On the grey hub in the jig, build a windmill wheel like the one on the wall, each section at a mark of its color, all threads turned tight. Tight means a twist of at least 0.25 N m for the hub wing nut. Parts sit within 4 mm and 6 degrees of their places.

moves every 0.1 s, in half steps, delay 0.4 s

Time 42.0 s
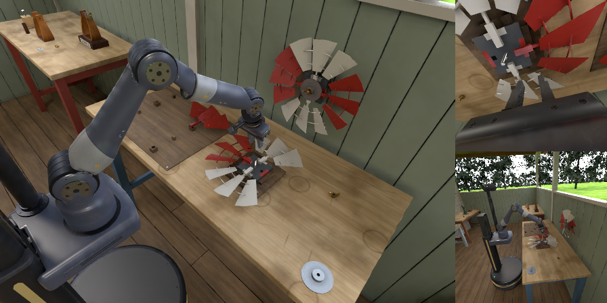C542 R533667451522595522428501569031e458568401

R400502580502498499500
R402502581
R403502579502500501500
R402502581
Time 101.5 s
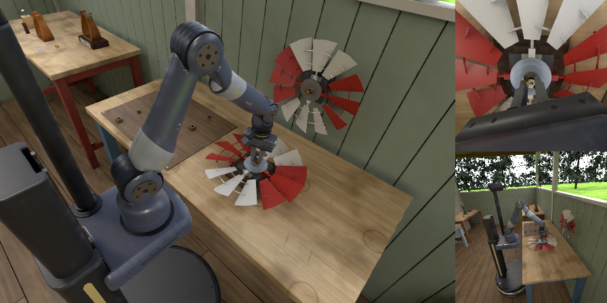C542 R538676431501600500422500562017e488558397

R500500500500616500500
R500500500500616500500
R500500500500618500500
R500500500500618500500
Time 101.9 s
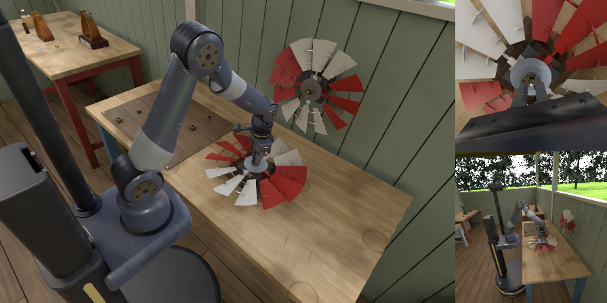C542 R538677431501600500498500600017e488558397

R500500500500616500500
R500500500500616500500
R500500500500616500500
R500500500500618500500
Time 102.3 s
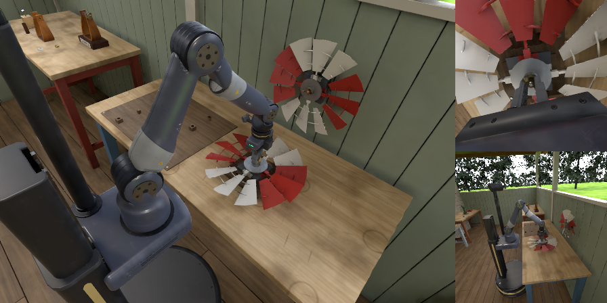C542 R538677431501600500576499565017e488558397

R500500500500618500500
R500500500500610500500
R500500500500568500500
hold
